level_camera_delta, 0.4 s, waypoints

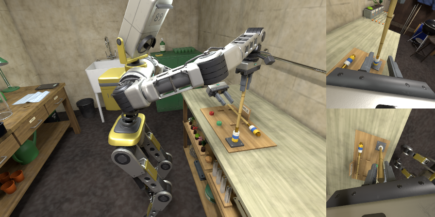R 341 299 678, 0 100 0, -80 0 -60, 22. L 307 412 762, 33 42 -84, -93 0 -37, 40. Base. Camera 627, -3 49 87, 100 7 0

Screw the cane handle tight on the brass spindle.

R512500467500500500514 L500500500500500500500 B500500500
